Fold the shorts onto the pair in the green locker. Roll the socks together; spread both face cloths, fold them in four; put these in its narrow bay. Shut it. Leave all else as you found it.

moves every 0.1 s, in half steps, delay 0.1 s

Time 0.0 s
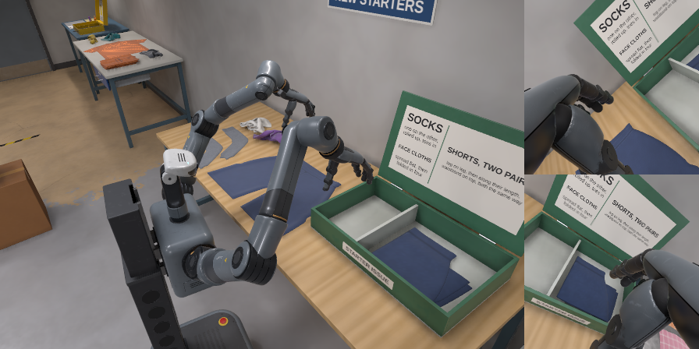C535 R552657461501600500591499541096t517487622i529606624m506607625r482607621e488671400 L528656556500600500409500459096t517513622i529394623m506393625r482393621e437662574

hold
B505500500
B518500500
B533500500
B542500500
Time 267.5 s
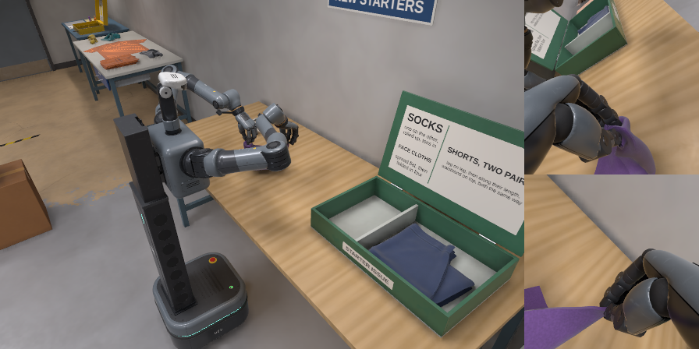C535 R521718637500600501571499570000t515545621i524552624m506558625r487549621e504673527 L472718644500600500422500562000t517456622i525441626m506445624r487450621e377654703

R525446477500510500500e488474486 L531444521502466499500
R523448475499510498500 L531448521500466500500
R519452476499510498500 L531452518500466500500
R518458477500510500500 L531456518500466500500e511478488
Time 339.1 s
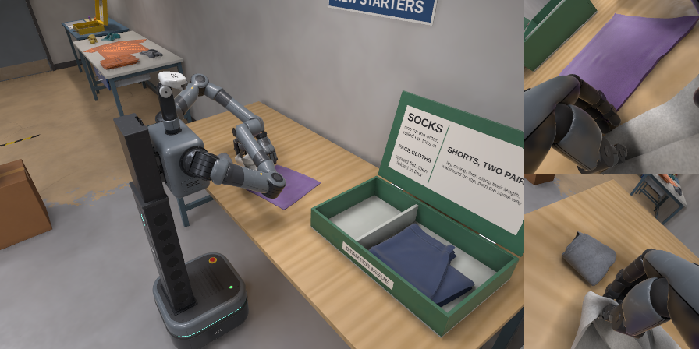C535 R460748656500600500442500581000t517544621i525558625m506558625r487551621e500727556 L492767661500600500446500584026t516474623i525432625m506432625r486433621e410668702

L494500508t501503500i500498499r500497500
L494500508t500503500i500497499m500497499r500496500
L492502509i500497500m500497500e496496501
L492502509t500504500i500496500m500496500r500496500
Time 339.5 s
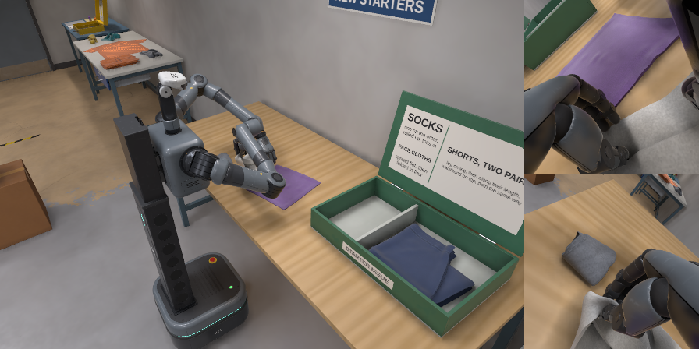C535 R460748656500600500442500581000t517544621i525558625m506558625r487551621e500727556 L490767662500600500446500584033t517478623i526429624m506429624r485428621e409668703

L494500508t500504500i500496500m500496500r500497500
L494500508t500505500i500495500m500496500r500496500
L494500508i500497500
L494500508t500505500i500496500m500496500r500496500
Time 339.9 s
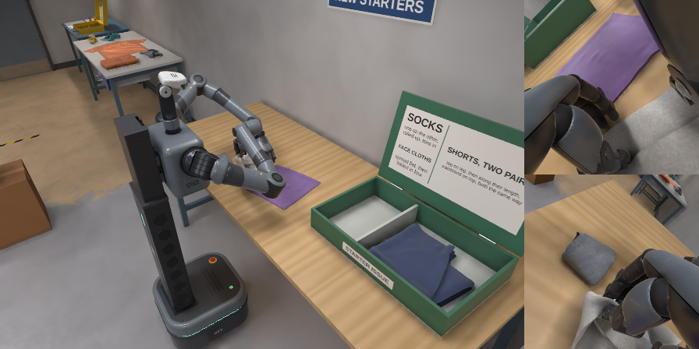C535 R460748656500600500442500581000t517544621i525558625m506558625r487551621e500727556 L489767664500600500446500584042t517482623i526424625m506424625r485424621e408668703

L495500507
L497500505
L498500501
hold
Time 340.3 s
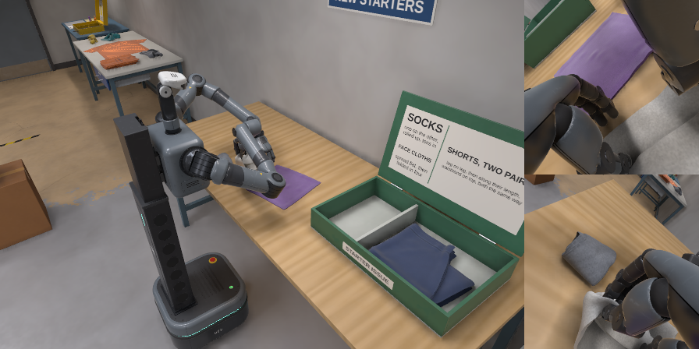C535 R460748656500600500442500581000t517544621i525558625m506558625r487551621e500727556 L488767666500600500446500584049t517486623i526421624m506421625r485421621e407668704

hold
hold
L500504500507500502500t500498500i500501500r500502500
L500508500512500505500t500499500m500501500r500501500
hold
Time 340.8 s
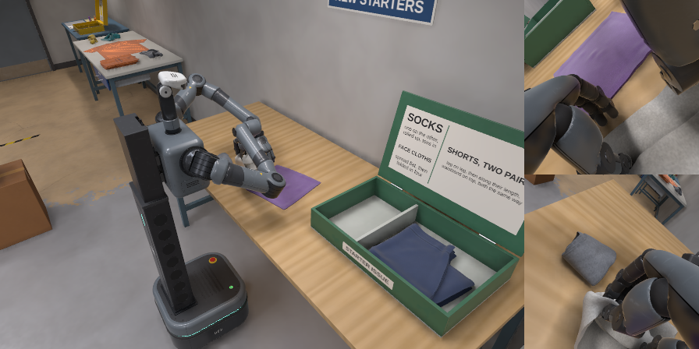C535 R460748656500600500442500581000t517544621i525558625m506558625r487551621e500727556 L488768666499600503446497584048t517485623i526421624m506421625r485422621e409666702

hold
hold
hold
hold
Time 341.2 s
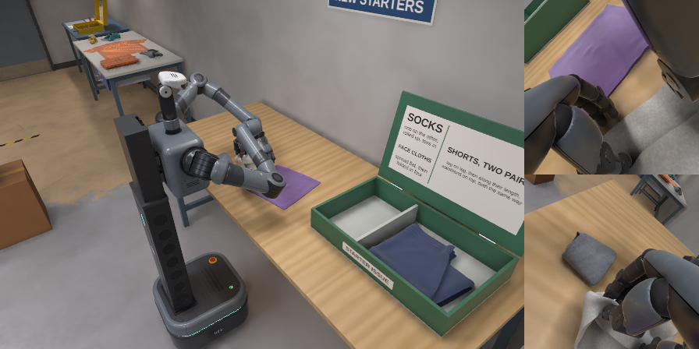C535 R460748656500600500442500581000t517544621i525558625m506558625r487551621e500727556 L488768666497600505446494584047t517485623i526422625m506421625r485422621e409666702

hold
L500502500
L500504500
L500506500
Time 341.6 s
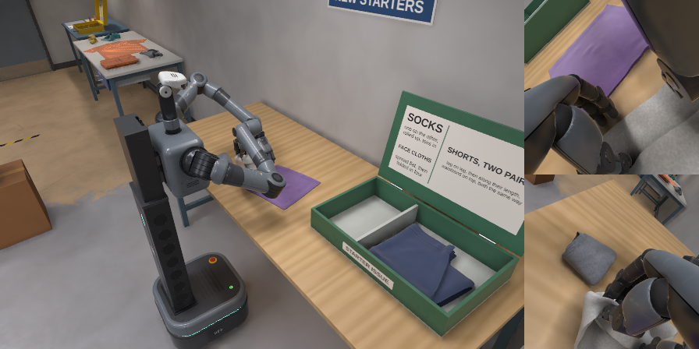C535 R460748656500600500442500581000t517544621i525558625m506558625r487551621e500727556 L488768666497600505446494584047t517485623i526422625m506421625r485422621e409666702

L500506500
L500506500
hold
hold
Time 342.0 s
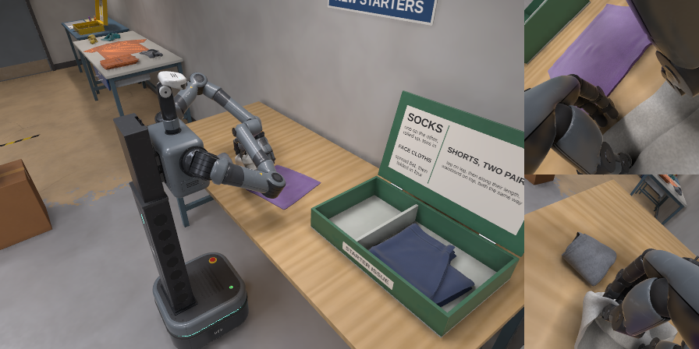C535 R460748656500600500442500581000t517544621i525558625m506558625r487551621e500727556 L488769666498600505446495584047t517485623i526422624m506422625r485422621e410666702

L498506501
Li500499501m500499500
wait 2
L498506501500500500500i500498500
L498506501496500498500
L498506501495500497500
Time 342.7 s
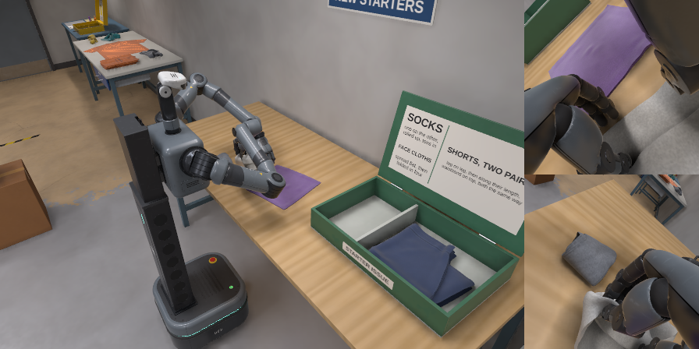C535 R460748656500600500442500581000t517544621i525558625m506558625r487551621e500727556 L488769666498600503446496584047t517485623i526423625m506421625r485422621e409667703

L498506501
hold
L500506500t500500501
Lt500499500i500501500r500504500
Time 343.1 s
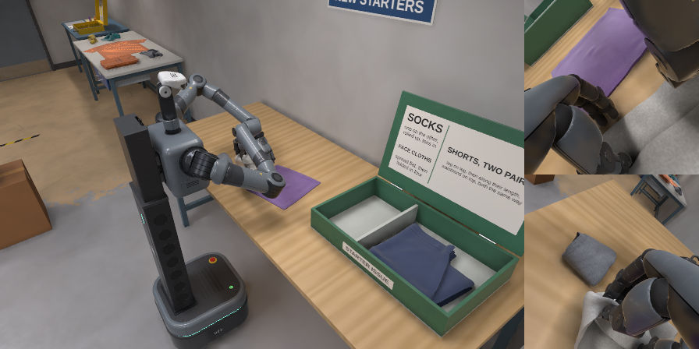C535 R460748656500600500442500581000t517544621i525558625m506558625r487551621e500727556 L488769666499600502446498584047t517485623i526422625m506421625r485422621e408668703

Lt501492500i500504500m500502500r500505500
Lt501482497i499510499m500505499
L500506500501500502500t503468492i499518497m500510498r500503500
Lt503470491i499518496m500511498r500504500
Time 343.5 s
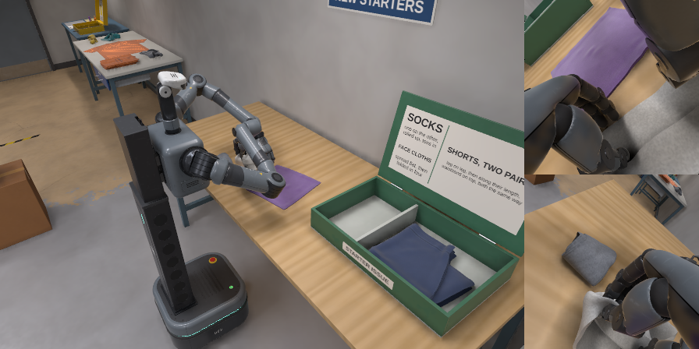C535 R460748656500600500442500581000t517544621i525558625m506558625r487551621e500727556 L488769666499600502446497584023t517468621i525432624m506426624r485427621e408668703

Lt504471488i498519494m500513497r501507500
L500504500t502482492i499515495m500511498r501508500
Lt501487495i499513497r501507500
L498506501501500502500t501486494i499514496m500508499r500505500
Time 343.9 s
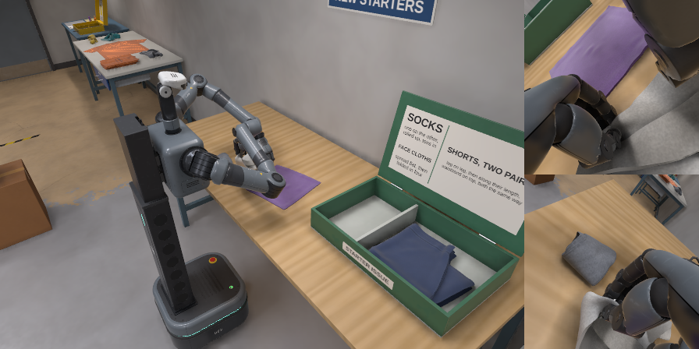C535 R460748656500600500442500581000t517544621i525558625m506558625r487551621e500727556 L488770666499600503446497584002t519456618i525439623m506436623r486435621e408668703

Lt501486494i499514496m500508498r500505500
Lt502483492i499516494m500509497r500504500
L498508501504500502500i499516495m500509497r500503500
Lt502477488i498519492m500511496r500502500
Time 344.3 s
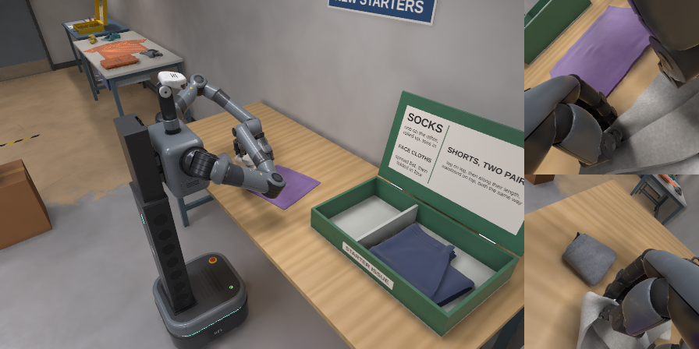C535 R460748656500600500442500581000t517544621i525558625m506558625r487551621e500727556 L488769666498600504446496584002t519456619i525439623m506437624r486441621e409668703

L498508501504500502500t503476487i498521492m500511496r500502500
L498508501504500505500t503475486m500512495r500502500
L500506500505500503500i498522491
L498508501505500503500t503474486r500502500
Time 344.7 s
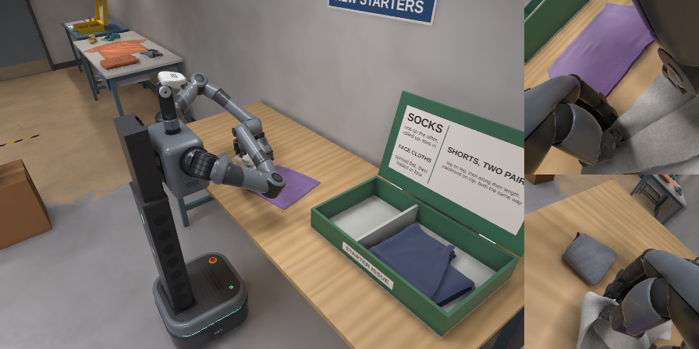C535 R460748656500600500442500581000t517544621i525558625m506558625r487551621e500727556 L488769666497600506446493584001t519456619i525439624m506438624r487443621e410666701

L498508501m500512495
hold
L498506501t503473485i498523490
Lm500513495r500501500
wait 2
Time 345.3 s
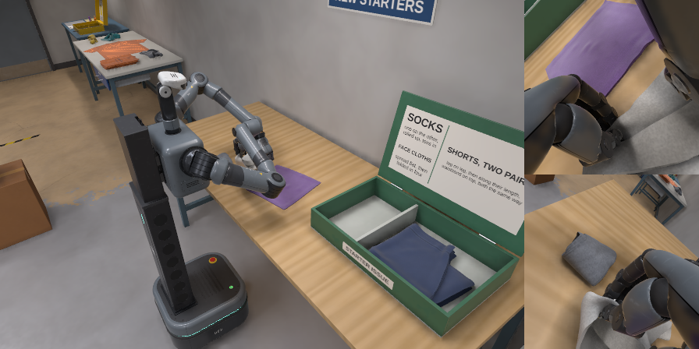C535 R460748656500600500442500581000t517544621i525558625m506558625r487551621e500727556 L488769666496600507446492584000t519456620i525439624m506439625r487445621e411665701

L498500501500500500500i498524490
L498492504497500500500m500513494
L500480506
L502468509496500498500t503472484m500513494r500501500
L502464509
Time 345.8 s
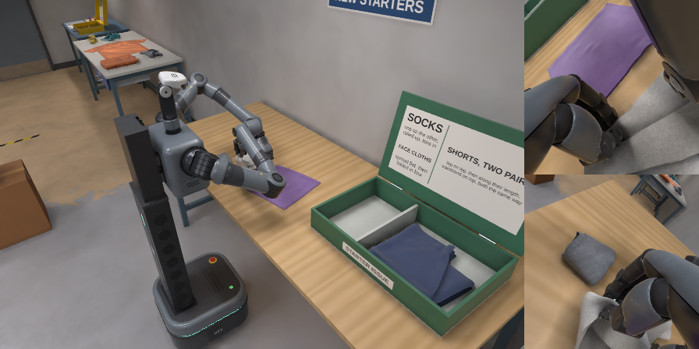C535 R460748656500600500442500581000t517544621i525558625m506558625r487551621e500727556 L488766667496600506446493584000t519456620i525439625m506439625r487445621e408665702

L503466510497500497500i498525489
L505468512
L506470513497500500500
L506470516497500500500e491496502
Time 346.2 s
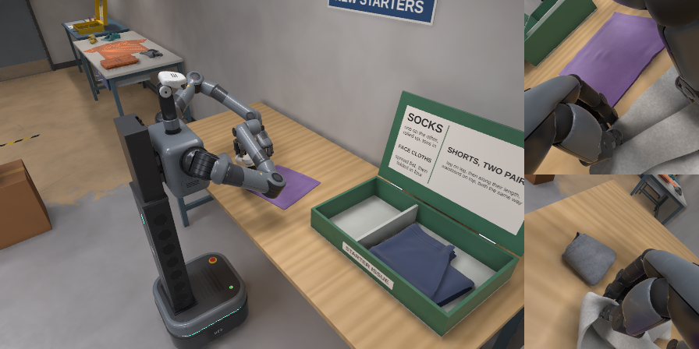C535 R460748656500600500442500581000t517544621i525558625m506558625r487551621e500727556 L489759669498600504446496584000t519456620i525439625m506439625r487446621e404664703

L509472516e493496501
L510472518499500498500e493498501
L510472518496500498500e494500502
L511472519
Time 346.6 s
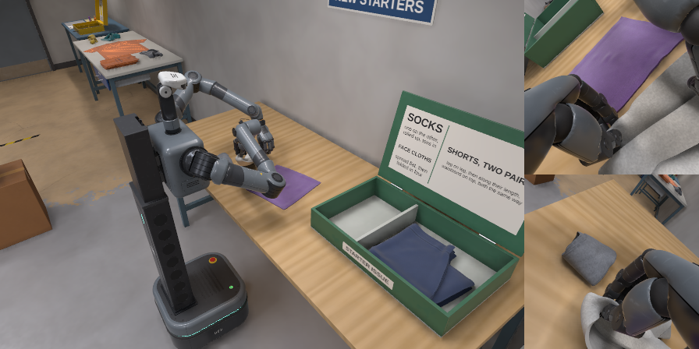C535 R460748656500600500442500581000t517544621i525558625m506558625r487551621e500727556 L491753673499600502446498584000t519456620i525439625m506439625r487446621e402664704

L510478521
L509484516
L506488510499500498500
L504494505
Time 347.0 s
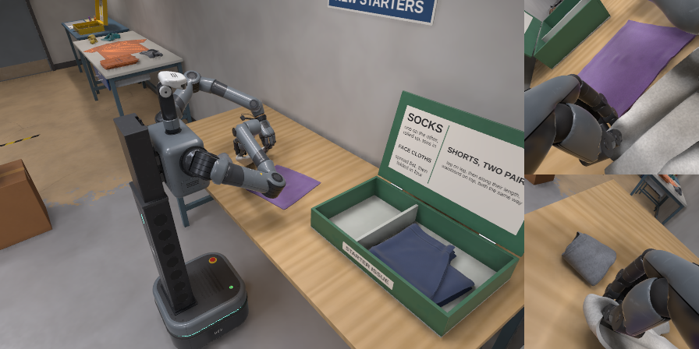C535 R460748656500600500442500581000t517544621i525558625m506558625r487551621e500727556 L493749676499600501446499584000t519456620i525439625m506439625r487446621e402664704

L503496503m500514494
L501498502
hold
Lt503471484r500501500
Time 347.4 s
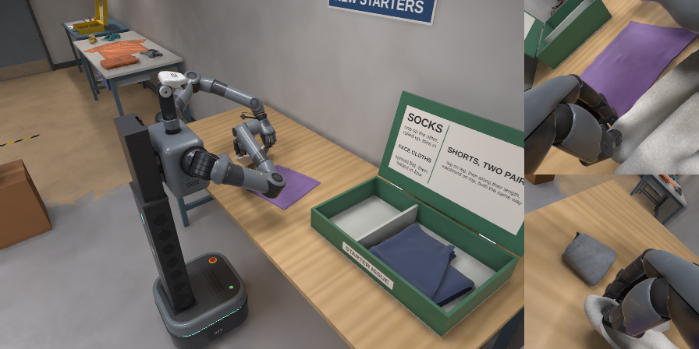C535 R460748656500600500442500581000t517544621i525558625m506558625r487551621e500727556 L493748677500600500446500584000t519456620i525439625m506439625r487446621e402664704

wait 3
Li498526488
Lm500515493
hold
hold
R503492503 L505492506t503471483
R508482506 L512484511500498500500
R512474511 L517474517500496500500
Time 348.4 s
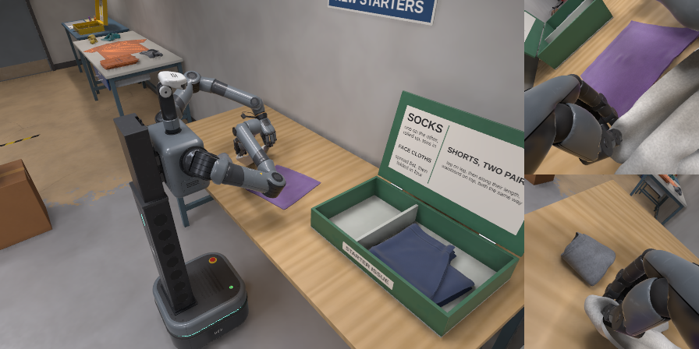C535 R461746657500600500442500581000t517544621i525558625m506558625r487551621e500726557 L494746678500600500445500584000t519455620i525439625m506439625r487447621e402664704

R513468515 L518468521500496500500
R514464517 L519464526500494500500e501506502
R514462517 L519464526500494500500
R511462517 L516464525500494500500
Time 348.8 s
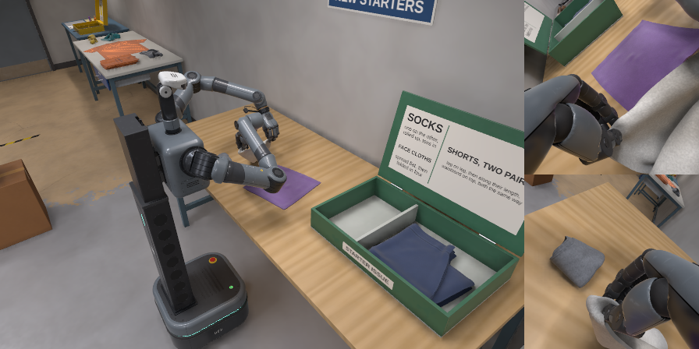C535 R464739660500600500442500581000t517544621i525558625m506558625r487551621e501722561 L498739683500600500442500581000t519455620i525439625m506439625r487447621e403665704

R510462518 L515462524500494500500
R509462516 L513460525500494500500
R506460516 L511460525500494500500
R503460519 L508460525500494500500
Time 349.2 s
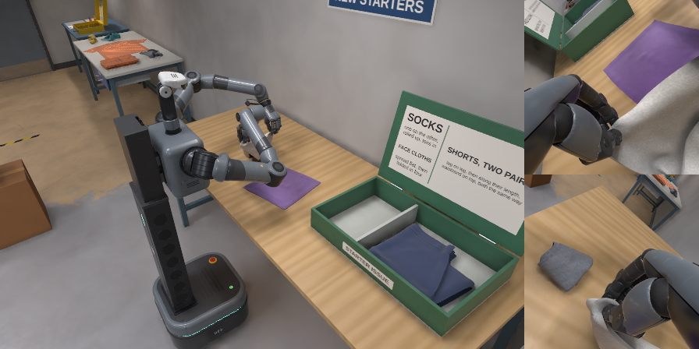C535 R466731664500600500442500581000t517544621i525558625m506558625r487551621e502717566 L501731688500600500439500579000t519455620i525439625m506439625r487447621e403664703

R503460519 L506460526500492500500
R501458520 L505460527500492500500e498486494
R501460520 L505458527500492500500e499484493
R498462523 L505458525500494500500
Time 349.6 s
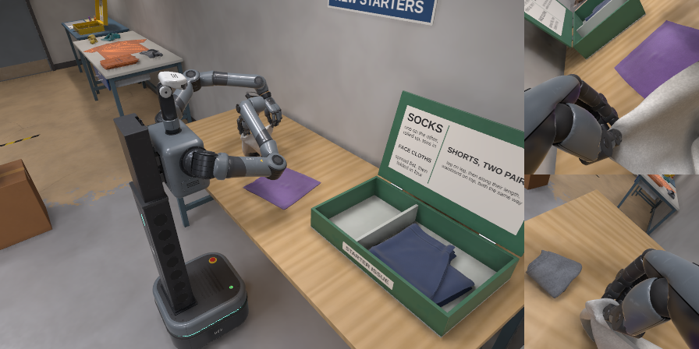C535 R466722668500600500442500581000t517544621i525558625m506558625r487551621e502712571 L503722694500600500434500575000t519455620i525439625m506439625r487447621e403661703

R498460523 L504460526500494500500t504471483
R497460524 L503460529502492499500
R494460524 L500460528502492499500
R492462525 L499460527500492500500
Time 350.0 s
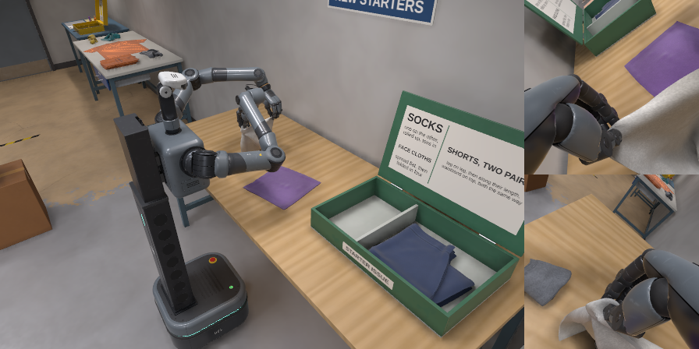C535 R466714674501600500442500582000t517544621i525558625m506558625r487551621e501706578 L503714700500600500431500572000t519455620i525439625m506439625r487447621e402660702

R492462525 L498460528500494500500
R491462526 L498460528500494500500e500488494
R488462526 L496462529500492500500e500486494
R487462524 L495462528500492500500
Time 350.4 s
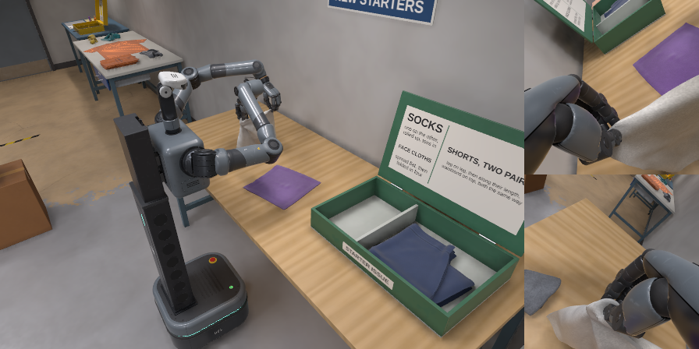C535 R465705679501600500442500582000t516544621i525559625m506558625r487551621e498699584 L502706706500600499427500568000t519456620i525439625m506439625r487447621e402658701

R485462526 L494462526502494499500
R485462526 L492460528502494499500
R484466524 L492462528500494500500
R487474519 L492472522501494502500
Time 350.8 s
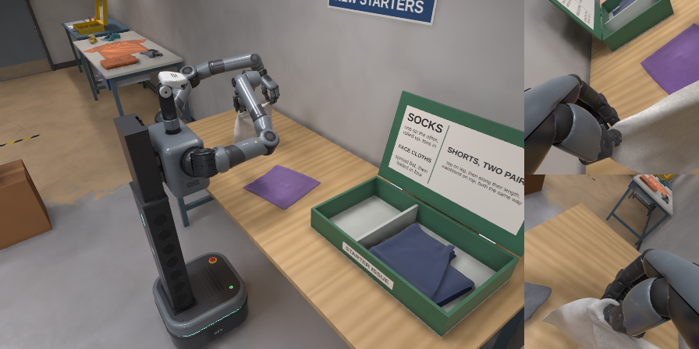C535 R462698685501600500442501582000t516544621i525559625m506558625r487551621e495693591 L500698711500600499424501565000t518456620i525439625m506439625r487447621e401656701

R489482512 L496482514
R492488506 L499488508500498500500
R494494502 L501492504
R496498501
